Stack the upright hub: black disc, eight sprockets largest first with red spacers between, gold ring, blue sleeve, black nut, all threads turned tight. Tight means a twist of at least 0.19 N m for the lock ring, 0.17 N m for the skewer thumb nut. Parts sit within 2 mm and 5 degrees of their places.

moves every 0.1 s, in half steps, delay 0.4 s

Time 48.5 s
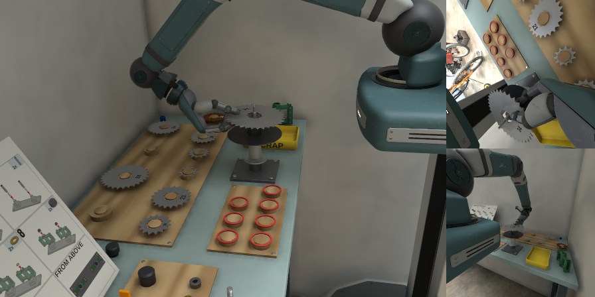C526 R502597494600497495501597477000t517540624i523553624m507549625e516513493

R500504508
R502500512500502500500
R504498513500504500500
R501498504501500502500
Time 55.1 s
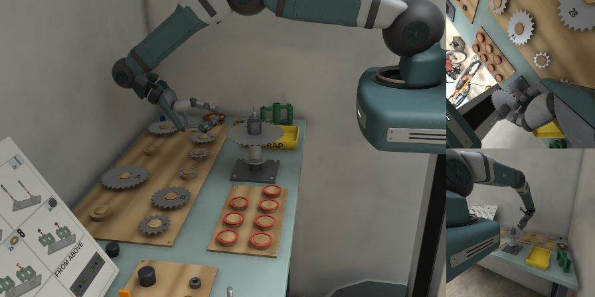C526 R489597500599493486504599484007t515535624i523557625m506558625e511528496

R486514475512496540500i500517500
R482520470515496548500i500513500m500512500
R482522468515496554500
R482524468513496557500
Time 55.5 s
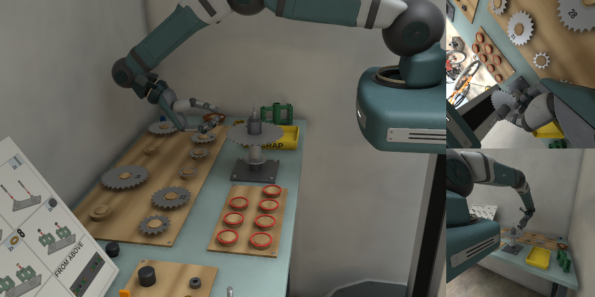C526 R488598498599499487499599486020t515530624i524564625m506564626e512524494

R486524469511498557500
R490524468511498557500
R500524466510498558500
R510526465508498558500
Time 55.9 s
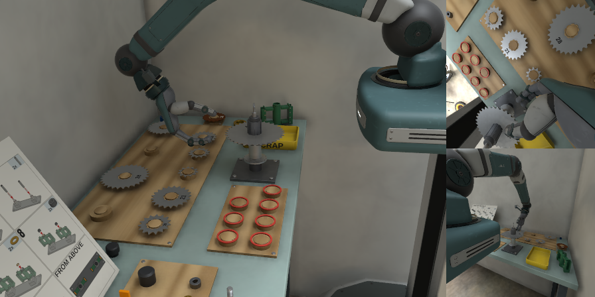C526 R485603493595529491470595494052t515513625i524580625m506581626e516510490

R521528466506498559500
R531528465506498559500
R537530463503498558500
R541530462501498558500
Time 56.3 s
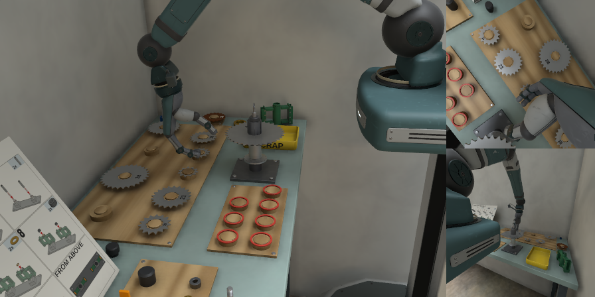C526 R482610486575566497434575500054t515512625i524581625m506581626e526494484

R539530463501496556500
R537528465498496553500
R529524472498498542500
R521516479497498530500
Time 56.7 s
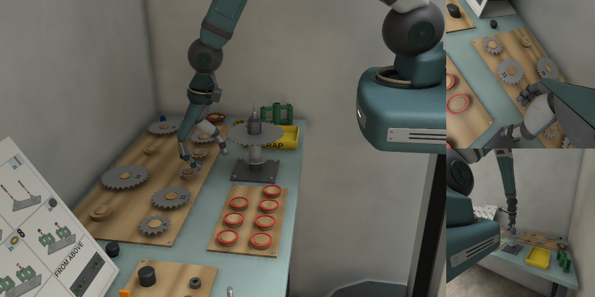C526 R487617479542591501409542501054t515512625i524581625m506581626e537482479

R508508487499498517500
R503504495
hold
hold
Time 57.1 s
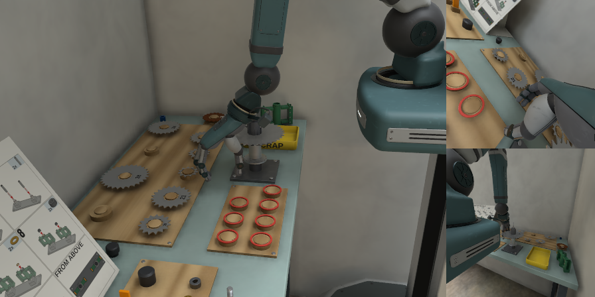C526 R493623472506600501400506499054t515512625i524581625m506581626e536483476

B499500500
B490500500
B475500500
B460500500
